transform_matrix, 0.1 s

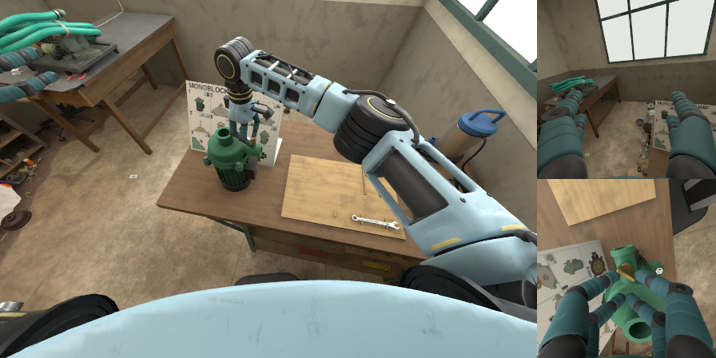R 545 34 267, 0 0 -100, -86 51 0, 18, tips 18 -16 131, 19 19 131, -19 6 131, -19 -9 131. L 477 426 527, 100 4 -7, 3 -99 -14, 112, tips 19 66 131, 19 -66 131, -19 -66 131, -19 66 131. Base. Camera 123 -3 675, 53 -4 -84, -8 -100 0
right matrix: -0.508 -0.861 -0.001 0.545 -0.861 0.508 -0.001 0.034 0.001 0.000 -1.000 0.267; gripper: 0.018; thumb: 0.018 -0.016 0.131; index: 0.019 0.019 0.131; middle: -0.019 0.006 0.131; ring: -0.019 -0.009 0.131
left matrix: 0.077 0.031 0.997 0.477 -0.136 -0.990 0.041 0.426 0.988 -0.139 -0.072 0.527; gripper: 0.112; thumb: 0.019 0.066 0.131; index: 0.019 -0.066 0.131; middle: -0.019 -0.066 0.131; ring: -0.019 0.066 0.131
base: 0.000 0.000 0.000

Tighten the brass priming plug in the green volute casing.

right matrix: -0.910 -0.414 -0.002 0.552 -0.414 0.910 -0.001 0.026 0.003 0.000 -1.000 0.267; gripper: 0.014; thumb: 0.019 -0.013 0.130; index: 0.019 0.015 0.130; middle: -0.019 0.001 0.129; ring: -0.019 -0.005 0.129
